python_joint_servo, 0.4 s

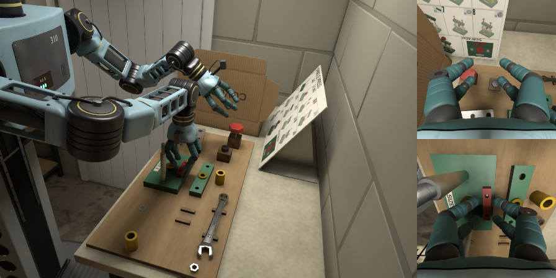R joints 80 8 -93 81 -101 84 -96, 456 40 920, 2 0 -100, 99 -16 2, 23, tips 19 -19 131, 19 19 131, -19 19 131, -19 -19 131. L joints 29 32 -25 119 -159 82 -58, 582 193 1044, 76 -7 -64, -9 -100 0, 42, tips 19 29 131, 19 -29 131, -19 -29 131, -19 29 131. Torso joints 740. Base. Camera 563 -669 1443, -4 85 -52, 99 9 7
right.servo_j([1.389, 0.132, -1.620, 1.417, -1.759, 1.466, -1.679])
right.gripper.move(0.023)
right.move_thumb(0.019, -0.019, 0.131)
right.move_index(0.019, 0.019, 0.131)
right.move_middle(-0.019, 0.019, 0.131)
right.move_ring(-0.019, -0.019, 0.131)
left.servo_j([0.499, 0.566, -0.439, 2.075, -2.783, 1.434, -1.017])
left.gripper.move(0.042)
left.move_thumb(0.019, 0.029, 0.131)
left.move_index(0.019, -0.029, 0.131)
left.move_middle(-0.019, -0.029, 0.131)
left.move_ring(-0.019, 0.029, 0.131)
torso.move(0.740)
base.move(0.000, 0.000, 0.000)

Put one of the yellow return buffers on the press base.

right.servo_j([1.535, 0.172, -1.501, 1.500, -1.640, 1.616, -1.645])
right.gripper.move(0.022)
right.move_index(0.019, 0.019, 0.132)
right.move_middle(-0.019, 0.019, 0.130)
left.move_ring(-0.019, 0.030, 0.131)
